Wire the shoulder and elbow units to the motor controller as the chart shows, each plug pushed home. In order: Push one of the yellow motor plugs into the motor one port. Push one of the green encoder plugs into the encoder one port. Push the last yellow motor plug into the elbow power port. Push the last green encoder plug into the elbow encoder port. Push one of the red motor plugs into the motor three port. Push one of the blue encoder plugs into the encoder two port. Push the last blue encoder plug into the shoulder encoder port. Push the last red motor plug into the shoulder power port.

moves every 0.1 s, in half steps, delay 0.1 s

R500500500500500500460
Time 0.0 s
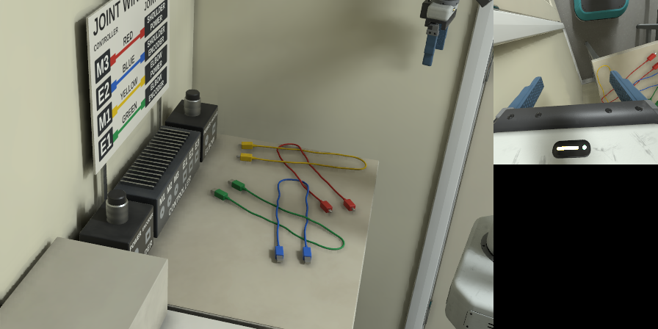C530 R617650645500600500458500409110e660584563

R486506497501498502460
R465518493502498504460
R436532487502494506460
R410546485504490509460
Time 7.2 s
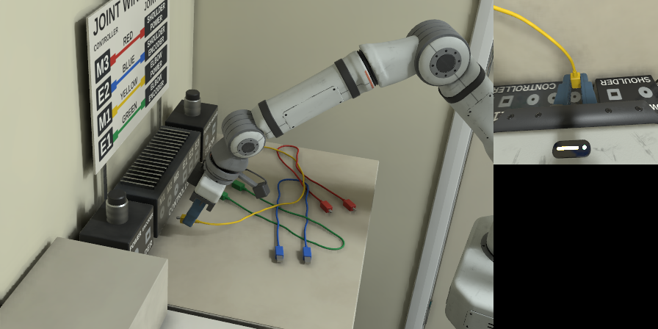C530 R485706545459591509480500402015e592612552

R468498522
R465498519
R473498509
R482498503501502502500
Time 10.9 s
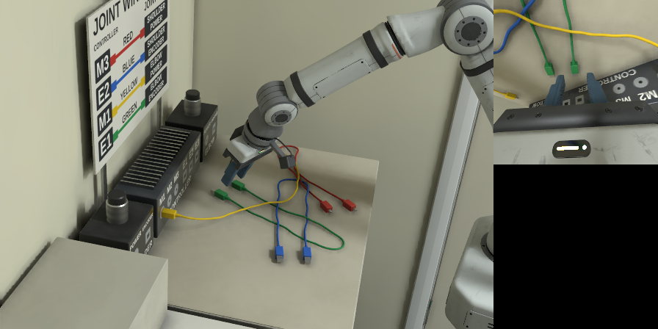C530 R505701579467591526437500422036e605601563

R500500500
R499506503500500500493
R494516507
R488530513
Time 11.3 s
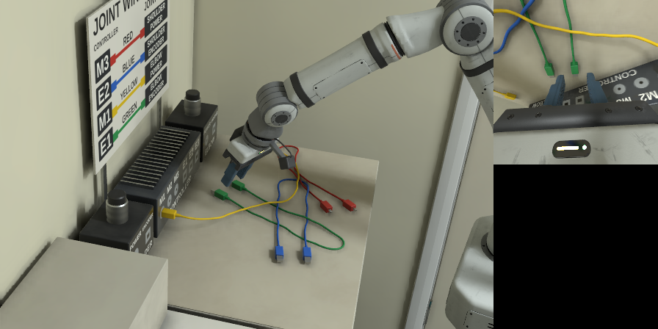C530 R505702580467591526437500422033e604601563

R483540518
R483546518
R485546515501502502500
R487538512
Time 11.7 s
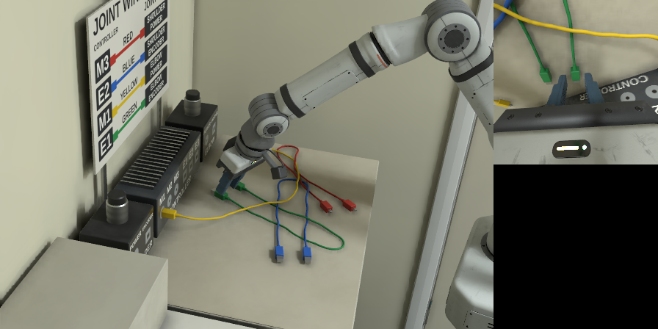C530 R501710583467591526437500422029e599605564

R490524508
R496512506
R499504503
hold
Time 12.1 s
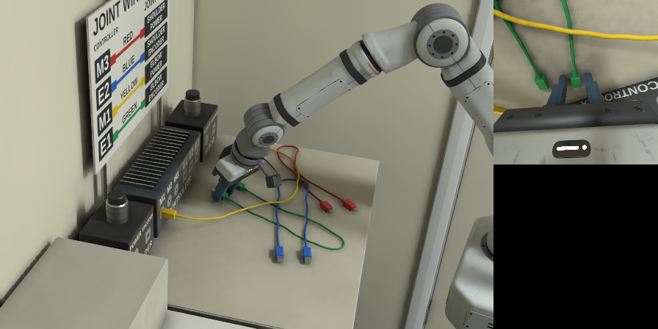C530 R500715585467590527436500423029e595609565

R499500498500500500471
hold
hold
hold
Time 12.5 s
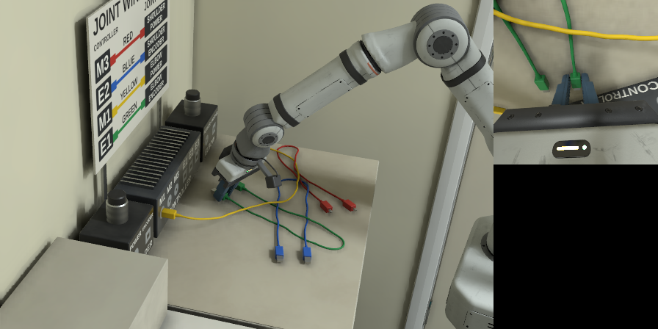C530 R500715585467590527436500423015e595609565

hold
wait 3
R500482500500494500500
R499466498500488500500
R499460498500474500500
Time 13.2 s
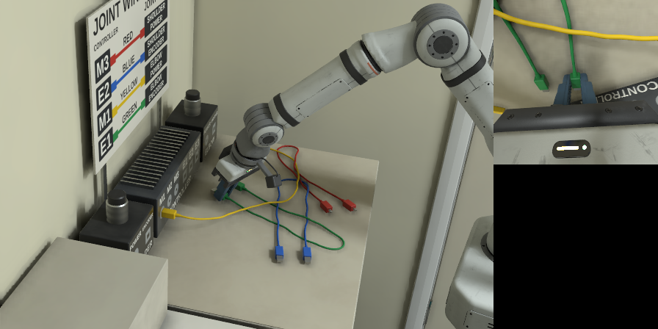C530 R499713584466590526439500421015e597607565

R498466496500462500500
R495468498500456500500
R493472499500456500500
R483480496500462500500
